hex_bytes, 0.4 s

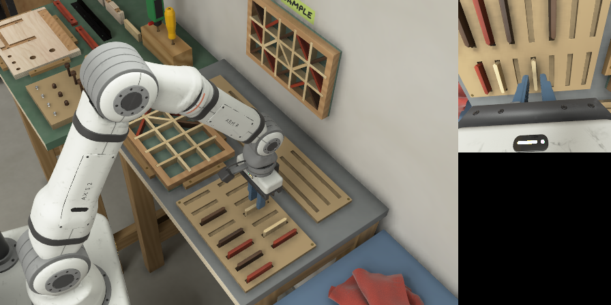R 69 1014 748, -1 100 0, -58 0 82, 20. Camera 1049, 0 75 66, 100 0 0

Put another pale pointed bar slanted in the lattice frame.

7FE7FD89E800800800D1C
